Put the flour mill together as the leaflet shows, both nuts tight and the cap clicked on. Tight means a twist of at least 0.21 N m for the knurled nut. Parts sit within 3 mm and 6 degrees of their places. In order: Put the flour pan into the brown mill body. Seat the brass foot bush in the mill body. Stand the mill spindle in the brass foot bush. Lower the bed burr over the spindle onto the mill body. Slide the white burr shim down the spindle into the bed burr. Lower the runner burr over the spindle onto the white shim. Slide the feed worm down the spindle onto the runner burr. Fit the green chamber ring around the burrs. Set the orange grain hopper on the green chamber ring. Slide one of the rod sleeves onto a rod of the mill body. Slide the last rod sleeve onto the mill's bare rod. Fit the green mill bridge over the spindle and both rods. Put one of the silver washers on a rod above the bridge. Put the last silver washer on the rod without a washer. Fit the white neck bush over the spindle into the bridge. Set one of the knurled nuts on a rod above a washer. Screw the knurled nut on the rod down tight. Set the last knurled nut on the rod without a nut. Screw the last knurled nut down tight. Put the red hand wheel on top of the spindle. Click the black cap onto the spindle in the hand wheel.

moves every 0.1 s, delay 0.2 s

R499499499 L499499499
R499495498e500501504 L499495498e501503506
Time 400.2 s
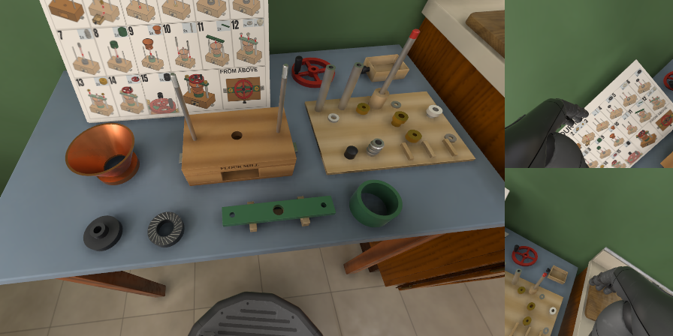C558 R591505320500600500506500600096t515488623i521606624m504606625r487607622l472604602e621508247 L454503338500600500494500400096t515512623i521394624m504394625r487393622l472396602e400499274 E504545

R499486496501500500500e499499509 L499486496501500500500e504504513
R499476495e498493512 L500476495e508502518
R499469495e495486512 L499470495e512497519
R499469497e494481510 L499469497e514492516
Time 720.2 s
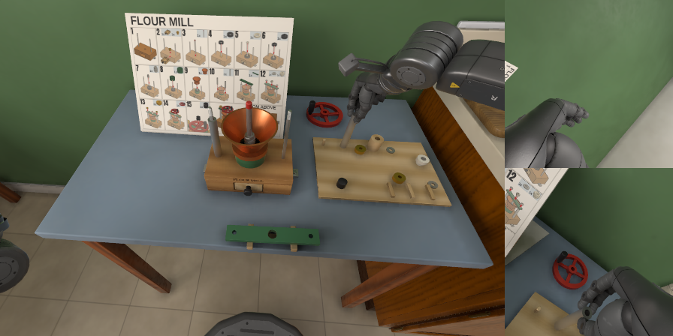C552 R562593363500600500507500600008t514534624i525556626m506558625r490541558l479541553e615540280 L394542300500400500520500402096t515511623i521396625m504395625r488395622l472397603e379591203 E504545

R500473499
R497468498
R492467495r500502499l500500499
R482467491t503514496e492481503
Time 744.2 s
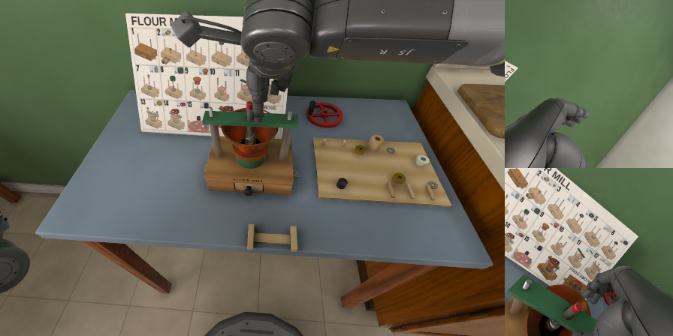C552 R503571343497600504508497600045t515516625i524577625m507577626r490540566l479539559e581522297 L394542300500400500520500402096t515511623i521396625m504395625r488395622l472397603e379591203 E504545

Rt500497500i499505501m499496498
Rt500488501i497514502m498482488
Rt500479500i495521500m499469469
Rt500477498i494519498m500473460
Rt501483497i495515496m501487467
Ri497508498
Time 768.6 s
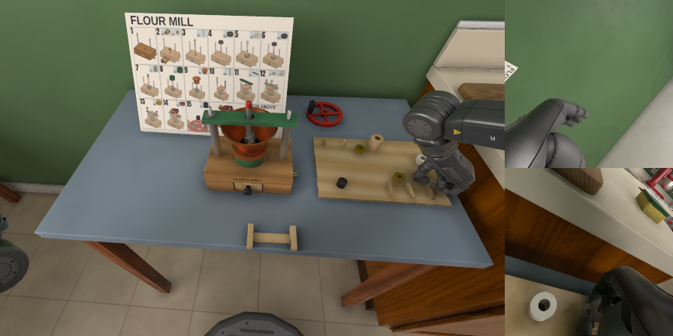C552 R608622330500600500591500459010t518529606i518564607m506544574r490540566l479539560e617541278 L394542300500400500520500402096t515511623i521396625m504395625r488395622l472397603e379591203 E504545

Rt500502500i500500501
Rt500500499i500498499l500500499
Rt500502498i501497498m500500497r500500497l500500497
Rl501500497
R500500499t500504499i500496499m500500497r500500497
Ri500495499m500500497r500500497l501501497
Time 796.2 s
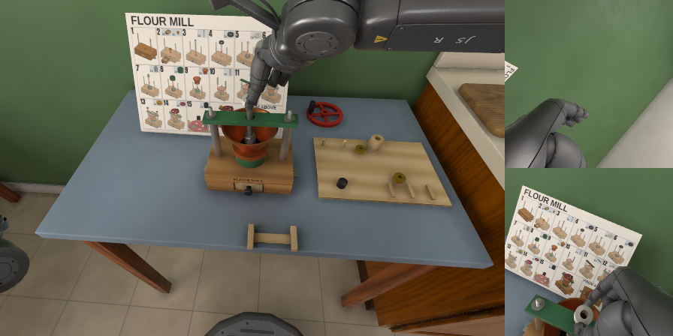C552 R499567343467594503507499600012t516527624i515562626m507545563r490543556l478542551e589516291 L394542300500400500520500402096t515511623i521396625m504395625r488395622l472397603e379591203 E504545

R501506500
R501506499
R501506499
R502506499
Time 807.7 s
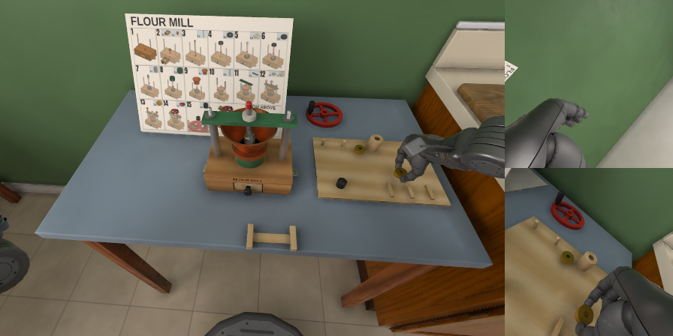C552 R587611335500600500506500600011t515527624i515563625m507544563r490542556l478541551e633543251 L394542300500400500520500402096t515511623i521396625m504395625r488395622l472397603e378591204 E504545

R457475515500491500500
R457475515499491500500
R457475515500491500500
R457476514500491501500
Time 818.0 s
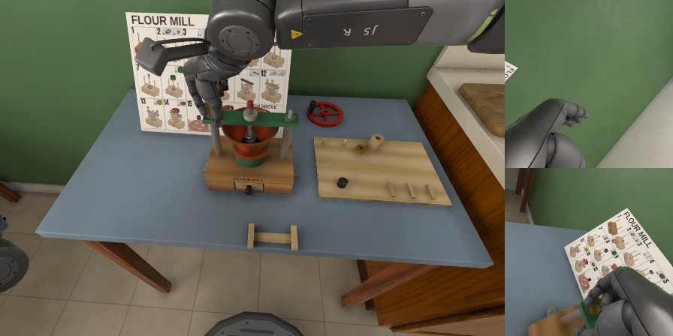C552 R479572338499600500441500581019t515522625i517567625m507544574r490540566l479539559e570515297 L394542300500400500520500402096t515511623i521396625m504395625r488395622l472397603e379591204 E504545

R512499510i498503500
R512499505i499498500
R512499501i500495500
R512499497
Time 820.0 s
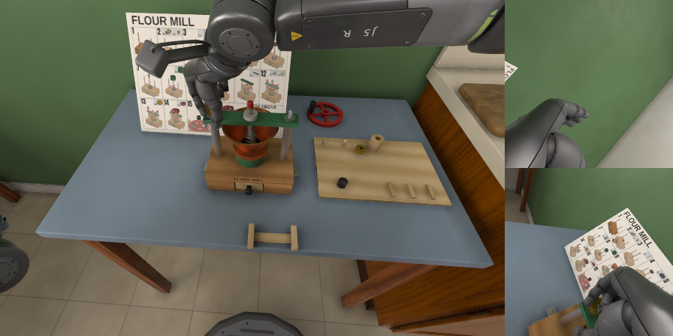C552 R479572338499600500441500581020t515522625i516569626m507544574r490540566l479539559e570515297 L394542300500400500520500402096t515511623i521396625m504395625r488395622l472397603e379591204 E504545

hold
hold
R504499507i499501500
R505499512
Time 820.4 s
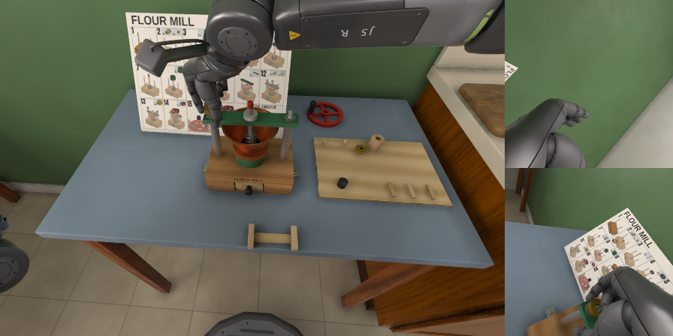C552 R479572338499600500441500581023t515522625i515576626m507544574r490540566l479539559e570515297 L395542300500400500520500402096t515511623i521396625m504395625r488395622l472397603e379591203 E504545

R507499514i499499500
R509499513i499498499
R511499509i499496499
R512499505500501500500i500496499
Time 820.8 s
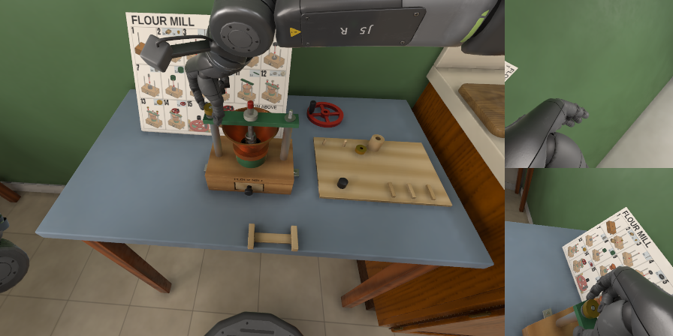C552 R480572341499600500441500581024t515522625i515577626m507544574r490540566l479539559e571517297 L395542300500400500520500402096t515511623i521396625m504395625r488395622l472397603e379591203 E504545

R512499501i500496500
R512499497i500496500
R511499494i500497500
R509499491
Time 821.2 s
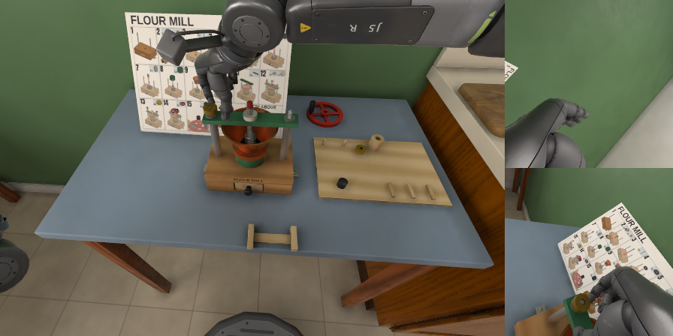C552 R484572343499600500442500581022t515522625i514574625m507544574r490540566l479539559e573517297 L394542300500400500520500402096t515511623i521396625m504395625r488395622l472397603e379591203 E504545

R506499489i501498500
R502499487i501498500
R498499487
R494500487
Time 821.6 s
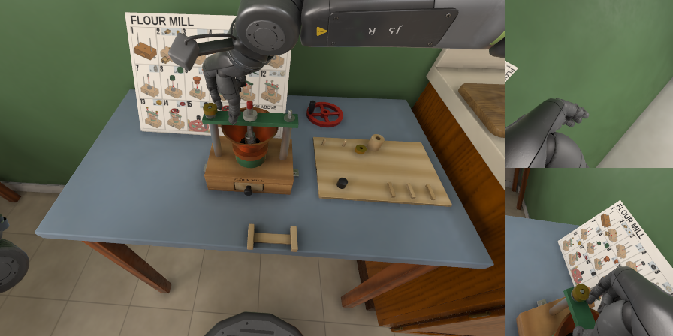C552 R487572341499600500442500581021t515521625i514572625m507544574r490540566l479539559e577516296 L394542300500400500520500402096t515511623i521396625m504395625r488395622l472397603e379591203 E504545

R489500488
R485500491
R484500496i501504501
R486501503i501507501
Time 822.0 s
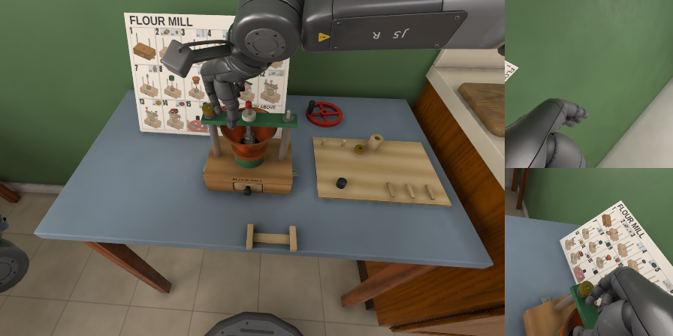C552 R485572337499600500443500582018t515522625i515566624m507544574r490540566l479539559e575515295 L394542300500400500520500402096t515511623i521396625m504395625r488395622l472397603e378591203 E504545

R489501508i500510502e487500503
R493501511i499511502
R498501514i499513502
R502501516i498513501
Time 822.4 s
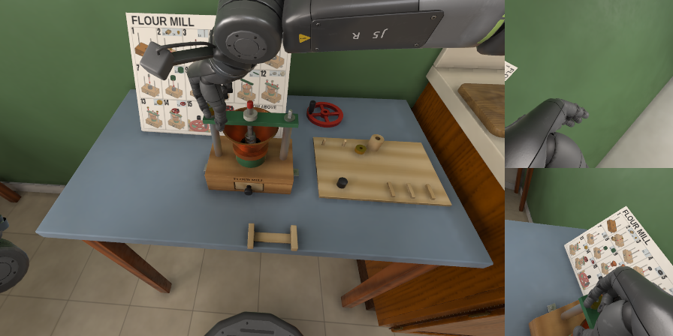C552 R480572337499600500442500581017t515522625i517564624m507544574r490540566l479539559e571515297 L394542300500400500520500402096t515511623i521396625m504395625r488395622l472397603e379591204 E504545

R506500516i498511501
R510500514i498506500
R511499509i499499500
R511499505i500494500
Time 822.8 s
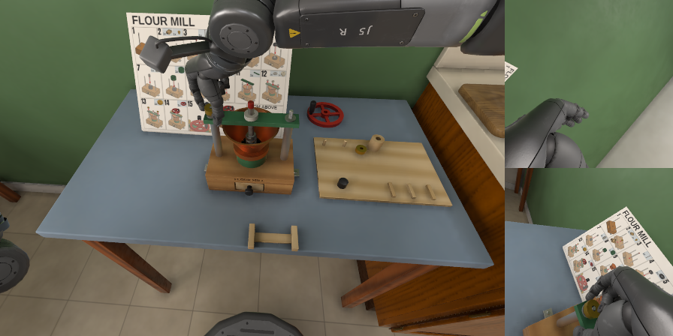C552 R480573341500600500442500581024t515522625i516578626m507544574r490540566l479539559e571516297 L395542300500400500520500402096t515511623i521396625m504395625r488395622l472397603e379591203 E504545

R511499501
R512499497i500495500
R512499494i500497499
R510499491
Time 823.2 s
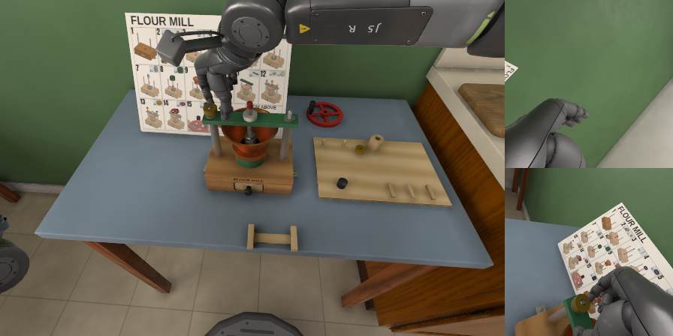C552 R484573343499600500442500581023t515522625i515574626m507544574r490540566l479539559e574517297 L394542300500400500520500402096t515511623i521396625m504395625r488395622l472397603e379591203 E504545

R506499489i500497499
R502499487
R498499487
R494499487i501497500
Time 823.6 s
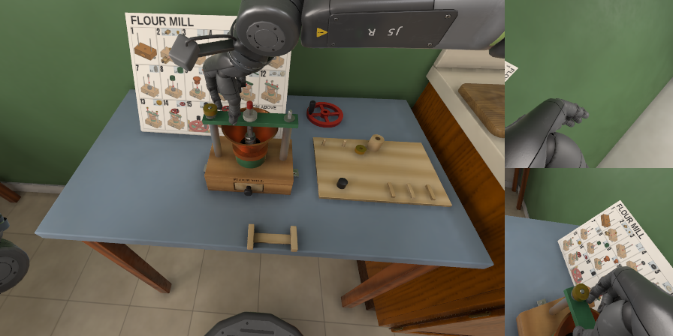C552 R487573340499600500442500582022t515522625i514573625m507544574r490540566l479539559e577516295 L394542300500400500520500402096t515511623i521396625m504395625r488395622l472397603e379591203 E504545

R489499489
R485500491i501499500
R484500496
R486501502i501507501
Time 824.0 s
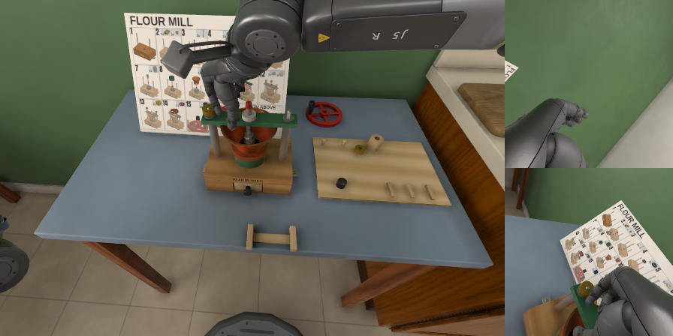C552 R485572337499600500443500582018t515522625i515566624m507544574r490540566l479539559e575515295 L394542300500400500520500402096t515511623i521396625m504395625r488395622l472397603e378591203 E504545

R489501508i500509502
R493501511i500511502
R498501514i499513502
R502501516i498514502
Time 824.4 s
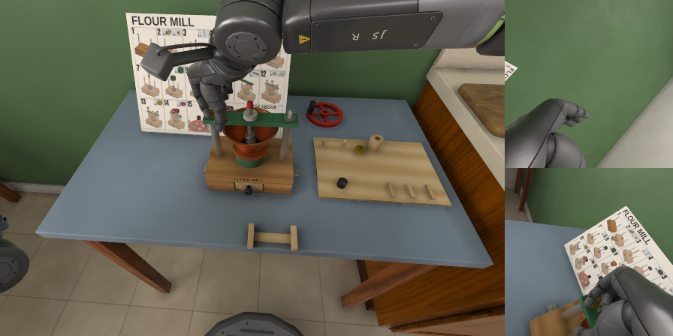C552 R480572337499600500442500581017t515522625i517564624m507544574r490540566l479539559e571516297 L394542300500400500520500402096t515511623i521396625m504395625r488395622l472397603e379591204 E504545

R506500516i498511501
R510500514i498506500e502501500
R511500509i499499500
R511499504i500494500
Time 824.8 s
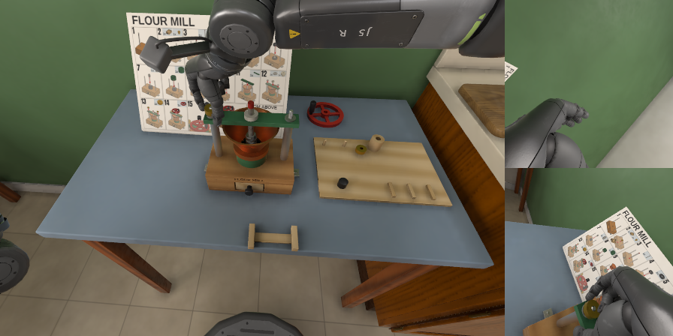C552 R480573342500600500442500581024t515522625i515578626m507544574r490540566l479539559e571517297 L395542300500400500520500402096t515511623i521396625m504395625r488395622l472397603e379591203 E504545

R511499500
R512499498
R511499494i500497499
R510499491i500496499
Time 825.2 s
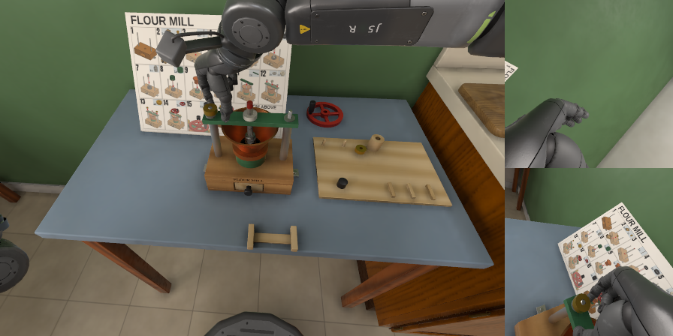C552 R484573343499600500442500581023t515522625i515575626m507544574r490540566l479539559e573517297 L394542300500400500520500402096t515511623i521396625m504395625r488395622l472397603e379591203 E504545

R506499488i500496499
R503499487
R498499487
R494499487i501496500
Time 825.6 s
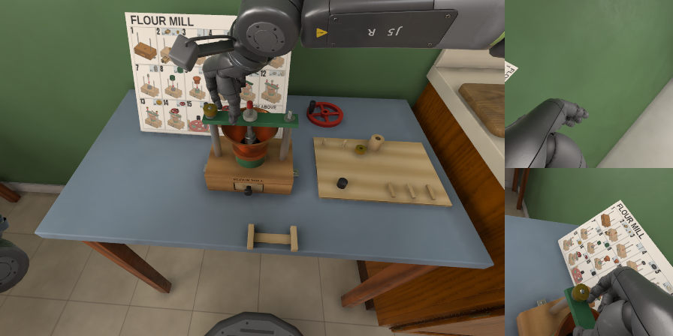C552 R487573341499600500442500582022t515521625i515573625m507544574r490540566l479539559e577516296 L394542300500400500520500402096t515511623i521396625m504395625r488395622l472397603e379591203 E504545

R489499489
R486499491
R485500497i501503501
R486501502i501507501
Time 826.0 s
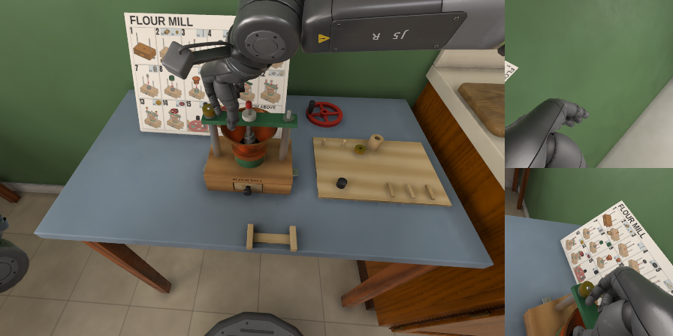C552 R485573337499600500442500582018t515522625i515565624m507544574r490540566l479539559e575515295 L394542300500400500520500402096t515511623i521396625m504395625r488395622l472397603e378591203 E504545

R489501508i500509501
R492501510i499512502
R497500510i498513502
Ri498515502
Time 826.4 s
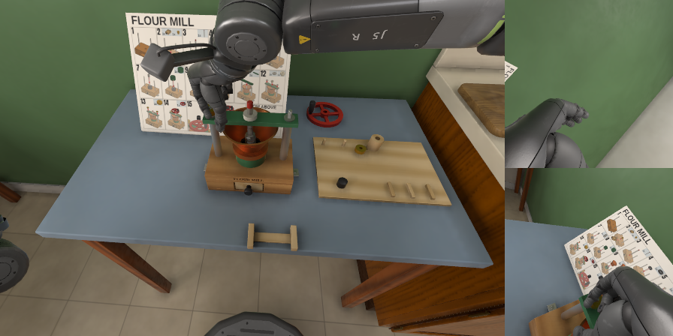C552 R480573337499600500442500581017t515522625i517563624m507544574r490540566l479539559e571515297 L394542300500400500520500402096t515511623i521396625m504395625r488395622l472397603e379591204 E504545

R503500505i498512501
hold
Ri497507500
Ri497505500
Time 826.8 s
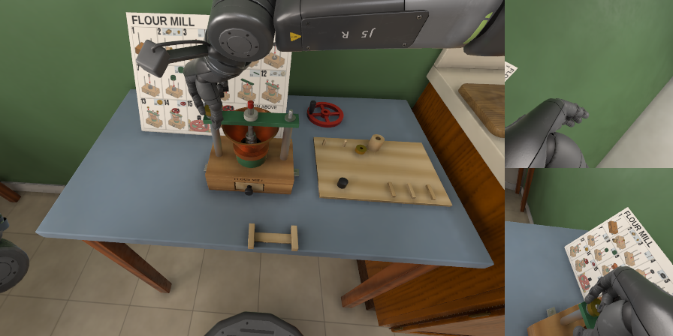C552 R479573338499600500441500581022t515522625i516573626m507544574r490540566l479539559e571516297 L395542300500400500520500402096t515511623i521396625m504395625r488395622l472397603e379591204 E504545

hold
Ri497503500
R501500504
R497500505i498502500
R498500510i498502500
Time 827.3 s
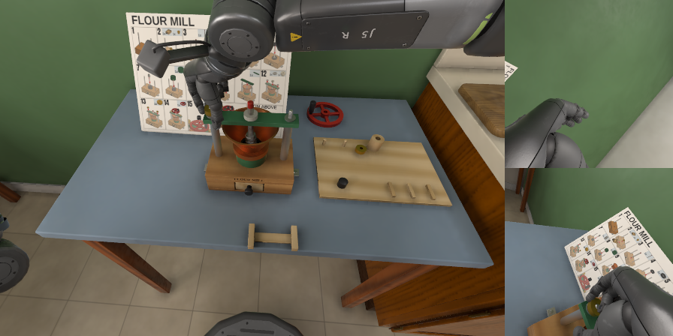C552 R479573338499600500441500581023t515522625i515575626m507544574r490540566l479539559e571516297 L395542300500400500520500402096t515511623i521396625m504395625r488395622l472397603e379591204 E504545

R500499516i499500500
R503499517i501497500
R505498514501500499500i501496500
R505499508i501496500
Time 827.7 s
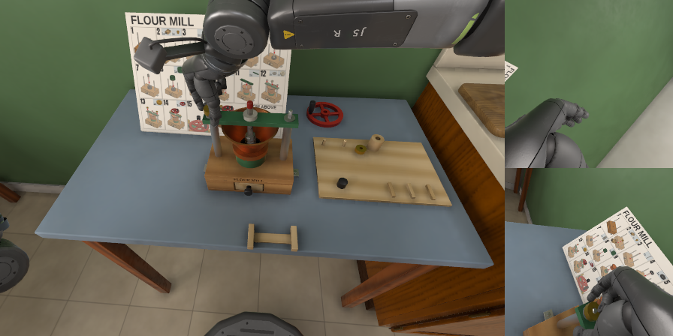C552 R478573341500600500442500581024t515522625i513577626m507544574r490540566l479539559e569517298 L395542300500400500520500402096t515511623i521396625m504395625r488395622l472397603e379591203 E504545

hold
hold
hold
R499499498
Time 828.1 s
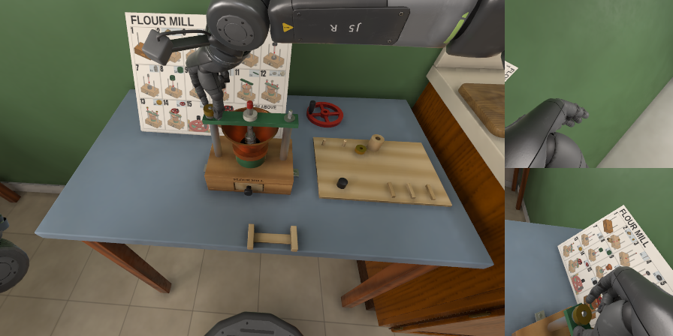C552 R479573345501600500442500581022t515522625i515572626m507544574r490540566l479539559e568518298 L394542300500400500520500402096t515511623i521396625m504395625r488395622l472397603e379591203 E504545

R498499497t500503500i500495500
Rt500506500i500493500
Ri500493500
Rt500505500i501493500
Rt500500499i501493500
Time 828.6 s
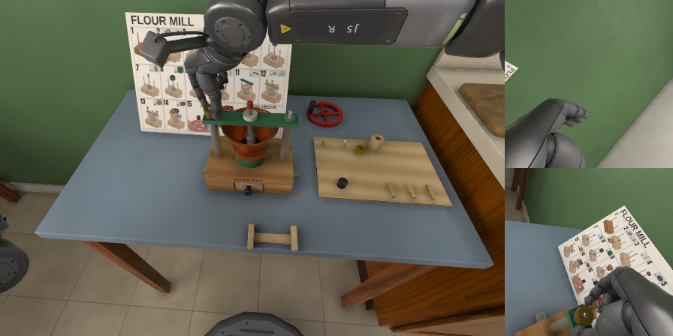C552 R479573344501600501442500581017t515524625i515568626m507544574r490540566l479539559e568518298 L394542300500400500520500402096t515511623i521396625m504395625r488395622l472397603e379591203 E504545

Rt500508498i501491497r500500499
Rt501521494i503479492m500500497r500500497l500500498
R501499499t503533488i506470486
Rt503535486i506468485m500500497r500500497l501500497
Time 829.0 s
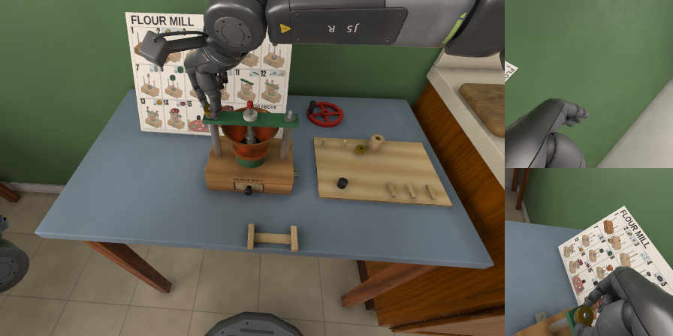C552 R479573344500600501442500581013t515526624i515563626m507544574r490540566l479539559e568518298 L394542300500400500520500402096t515511623i521396625m504395625r488395622l472397603e379591203 E504545

Rt503535486m500500497r500500497
Ri506467484m500500497l501501498
Ri506467484m500500497r500500497l500500498
Rm500500497l500500498
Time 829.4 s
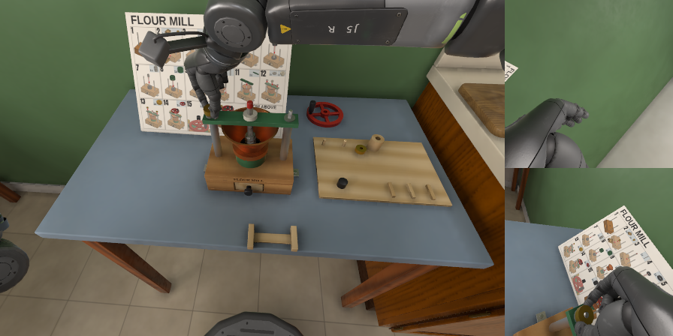C552 R479573344501600501442500581011t515528624i516563626m507544570r490540562l479539556e568518298 L394542300500400500520500402096t515511623i521396625m504395625r488395622l472397603e379591203 E504545

Rt504534486m500500497r500501497l500500498
hold
Rt505534486m500500497r500501498l500501498
R501498499500503501500e498495498
R501498500500506501500
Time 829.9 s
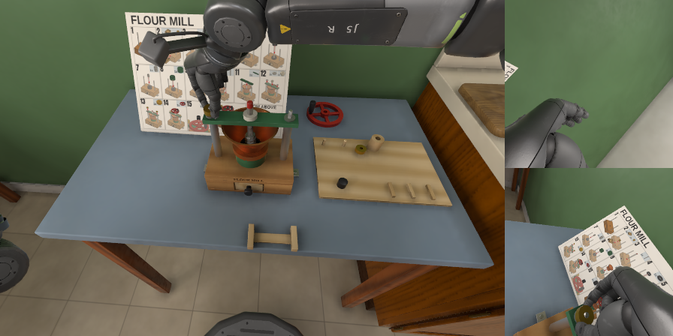C552 R479573344501600501442500581011t515528624i516563626m507544565r490541558l479540553e568518298 L394542300500400500520500402096t515511623i521396625m504395625r488395622l472397603e379591203 E504545

R501498500500510500500m500501499r500501499l500501499
R501499500500512500500
R501498500500515500500
R501498500500516500500t507534486r500501499
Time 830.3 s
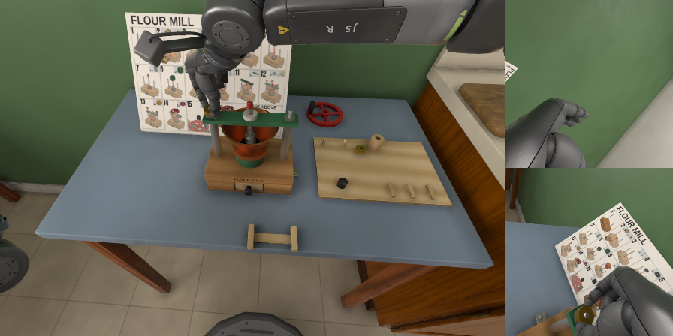C552 R479573344500600500449500586011t514528624i516562626m507545563r490541557l478541551e566515297 L394542300500400500520500402096t515511623i521396625m504395625r488395622l472397603e379591203 E504545

R501498500500516500500
R502498500500516500500
R502498499500516500500
R501499499500516500500
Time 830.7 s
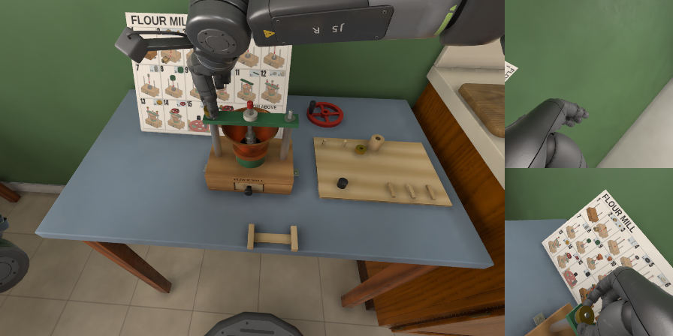C552 R479573344500600500465500594011t512528624i516562626m507545563r490542556l478542551e563513296 L394542300500400500520500402096t515511623i521396625m504395625r488395622l472397603e379591203 E504545

R501499499500516500500t509534486
R501498499500516500500
R502498499500516500500t511534486i505468485
R502498499500517500500
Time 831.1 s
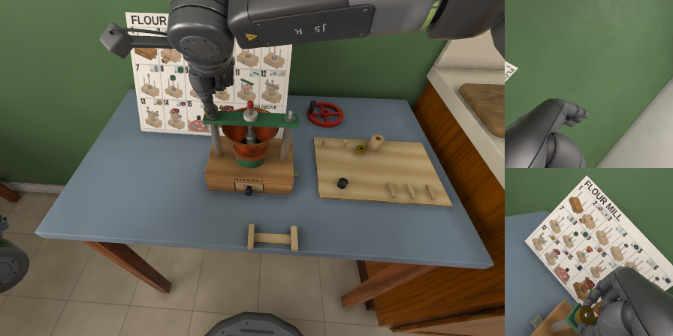C552 R479573344500600500484500599010t511528624i516562626m507545563r490542556l478542551e558510295 L395542300500400500520500402096t515511623i521396625m504395625r488395622l472397603e379591203 E504545

R502499499500517500500e485506503
R501498499500516499500e487512506
R501499499500516500500t512534486e488516508
R501498499500516500500e488514506
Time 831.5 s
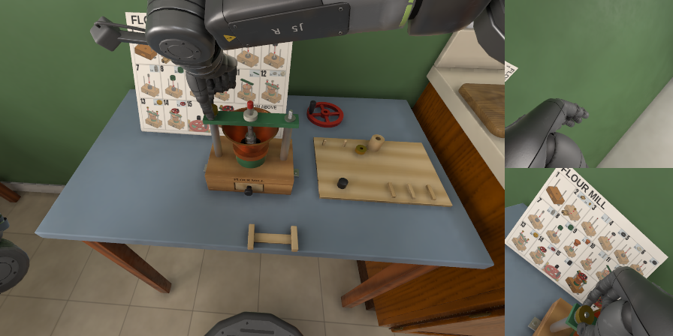C552 R479573344500600500508500600010t512528624i516562626m507545563r490542556l478542551e552511296 L395542300500400500520500402096t515511623i521396625m504395625r488395622l472397603e379591203 E504545

R501499499500516500500e487515506
R501499499500516500500e485515506
R501499499500513500500t513535485i505469485
R501499499500509500500e490509503
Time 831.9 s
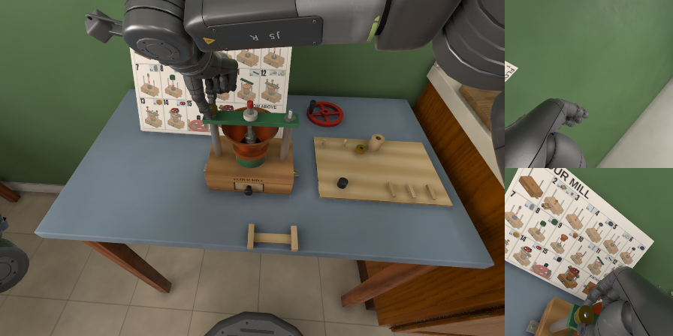C552 R479572344500600500528500596010t512528624i517562626m507545563r490542556l478542551e548517298 L395542300500400500520500402096t515511623i521396625m504395625r488395622l472397603e379591203 E504545

R501499499500506500500
R501499499500506500500e493509503
R501498499500506500500t515534485
R501499499500506500500
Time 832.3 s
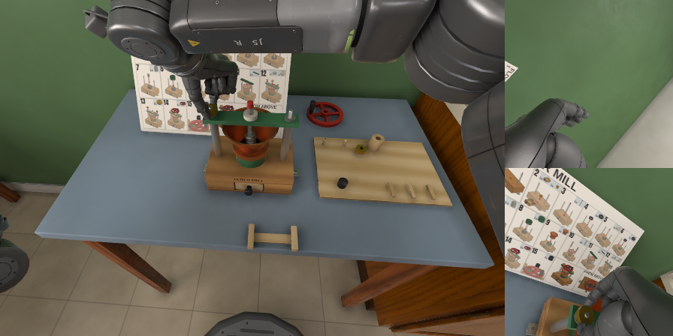C552 R479572344500600501539499592010t512528624i516562626m507545563r490542556l478542551e546519299 L395542300500400500520500402096t515511623i521396625m504395625r488395622l472397603e379591203 E504545

R501499499500506500500e492505501
R501499499500506500500
R501499499500506500500e494508502
R501499499500499500500e499498499
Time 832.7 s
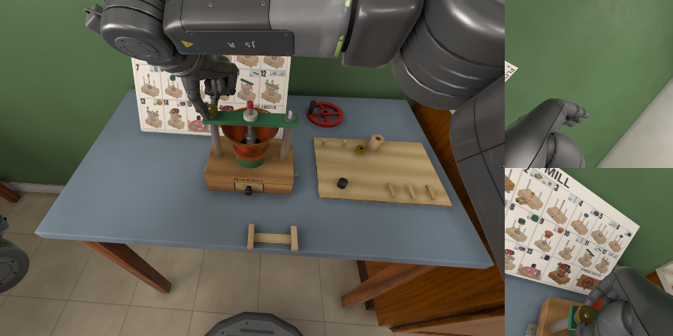C552 R479573344500600501544499590010t513528624i516562626m507545563r490542556l478542551e545521299 L395542300500400500520500402096t515511623i521396625m504395625r488395622l472397603e379591203 E504545

Re500497499
hold
hold
hold
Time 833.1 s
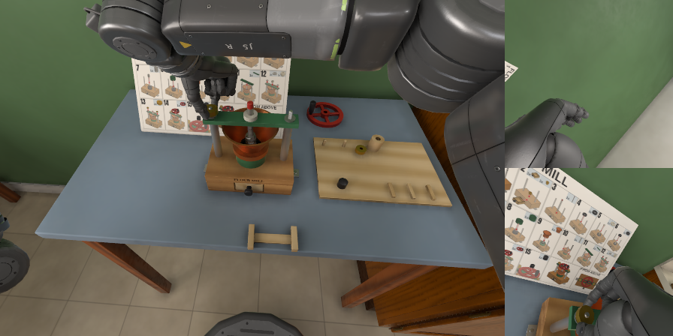C552 R479573344500600501544499590010t514528624i516562626m507545563r490542556l478542551e545521300 L395542300500400500520500402096t515511623i521396625m504395625r488395622l472397603e379591203 E504545

hold
R501499499500504500500t514535485
R501499499500507500500
R501499499500509500500
R501499499500510500500
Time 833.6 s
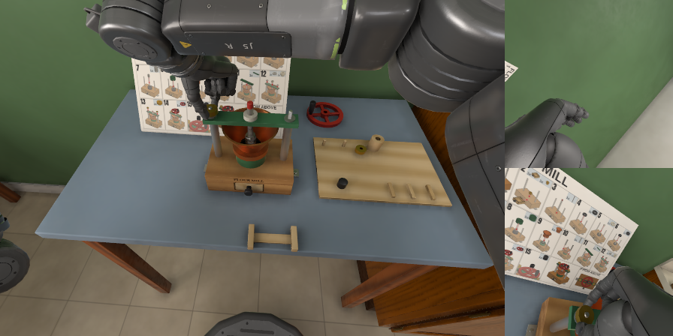C552 R479573344500600501547499588011t514528624i516562626m507545563r490542556l478542551e544521299 L395542300500400500520500402096t515511623i521396625m504395625r488395622l472397603e379591203 E504545

R501499499500511500500
R501499499500511500500
R501499499500509500500
R501499499500507500500
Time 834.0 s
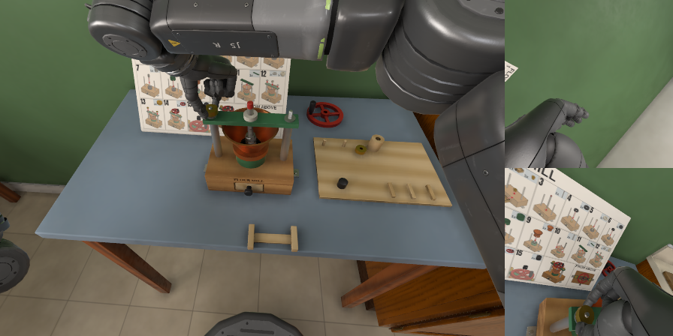C552 R479573344500600501557499582011t514528624i516562626m507545563r490542556l478542551e540522299 L395542300500400500520500402096t515511623i521396625m504395625r488395622l472397603e379591203 E504545

R501499499500505500500
R501499499500500500500
Rt515535484
hold
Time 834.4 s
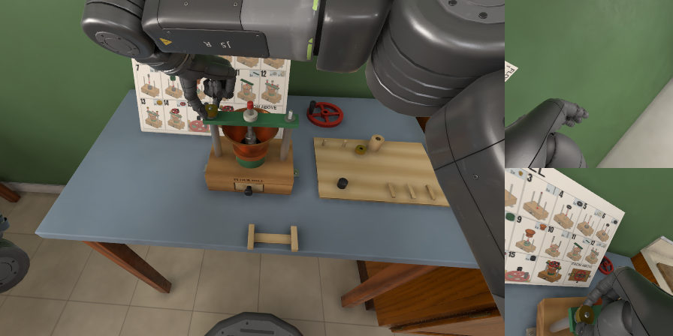C552 R479573344500600501562499579011t514528624i516562626m507545563r490542556l478542551e539522299 L395542300500400500520500402096t515511623i521396625m504395625r488395622l472397603e379591203 E504545

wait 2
Rt514534486i505470486
Rt508517495i502485495
Rt500499500i499500500
Ri499501500
Rt501498500i500501500
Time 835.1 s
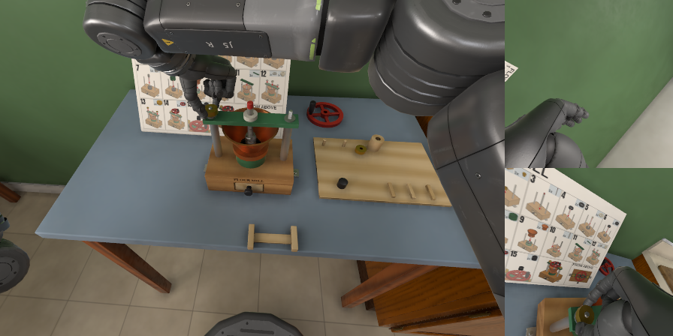C552 R479573344500600501560499580012t514527624i516564626m507545563r490542556l478542551e539522299 L395542300500400500520500402096t515511623i521396625m504395625r488395622l472397603e379591203 E504545

Rt501498500i500501500
Rt501497500i500502500
Rt501494500i500507499m500499505r500498503l500500502
Rt501496500i500507499m500498507r500498506l500499503
Rt500498500i499504500m499498507r500498506l501497504
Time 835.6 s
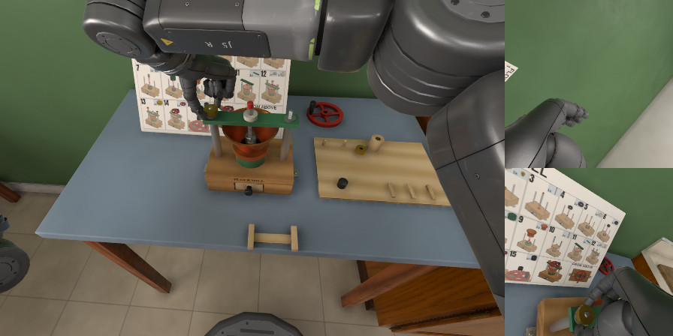C552 R479573344501600501561499580019t515523624i516568626m507545564r490542557l478542552e539522299 L395542300500400500520500402096t515511623i521396625m504395625r488395622l472397603e379591203 E504545

Rt500501500i499501500m499500506r500500503l501498505
Rr500500502l500500503
Rm500500502r500500502l500500503
Rm500500502
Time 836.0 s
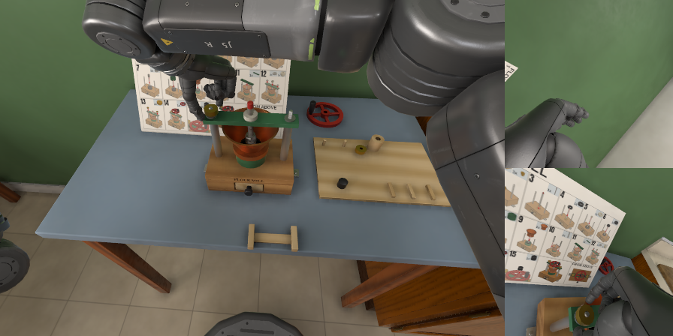C552 R479573344501600501561499580021t515522624i515573625m506543573r490540563l478540557e539522299 L395542300500400500520500402096t515511623i521396625m504395625r488395622l472397603e379591203 E504545

Rr500500502
R501494500r500500502l501500501
R501487500t500499500
R506481502500499500500t500497500i500503500l500500501
R513480506500497500500
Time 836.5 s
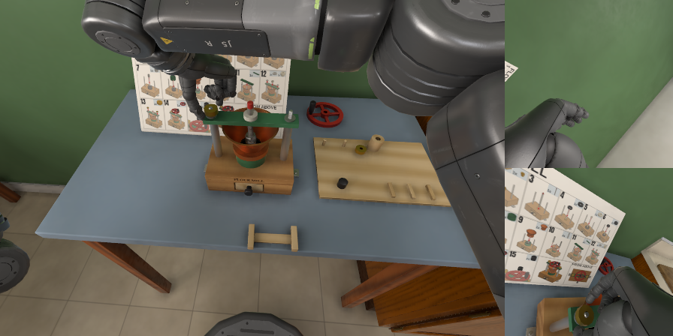C552 R479571344501600501561499580021t515522624i515573625m506543574r490540566l479539559e539521298 L395542300500400500520500402096t515511623i521396625m504395625r488395622l472397603e379591203 E504545

R526482515500493500500
R538486523500489500500
R549491528500486501500t500499500
R552496527500486501500
